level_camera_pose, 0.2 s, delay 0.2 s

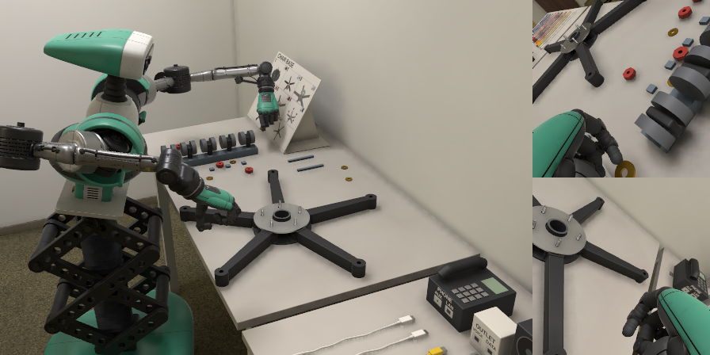R -136 771 1220, 0 100 0, 93 0 37, 17, tips 16 24 106, 17 69 108, 6 44 75, -10 40 67, -19 34 62. L -35 881 2082, 0 100 1, -3 -1 100, 9, tips 18 -30 107, 18 -62 109, 7 -45 64, -10 -41 57, -22 -41 52. Base. Camera 954, -1 46 89, 100 3 0
R466693555500600500593500537017t500500500i500500500m500500500r500500500l500500500 L491720771500600501497499600009t500500500i500500500m500500500r500500500l500500500 B500500500

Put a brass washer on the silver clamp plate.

Rt501501500m500501500l501500500 L493712760500600501490499599000t499497498i501506498l501501501
